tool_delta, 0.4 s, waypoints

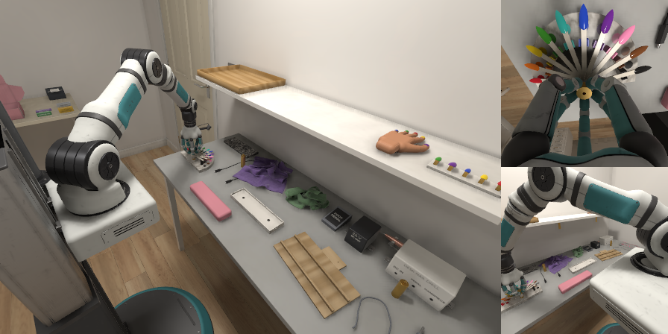R -283 670 1110, 0 100 0, -42 0 -91, 22, tips 0 -19 147, 17 -6 148, 11 15 147, -11 16 147, -18 -6 148. Base. Camera 745, 2 57 82, 100 -4 0

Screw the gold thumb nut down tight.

R500501500500500514483t500511494i488504492m493490493r508489493l515505491 B500500500
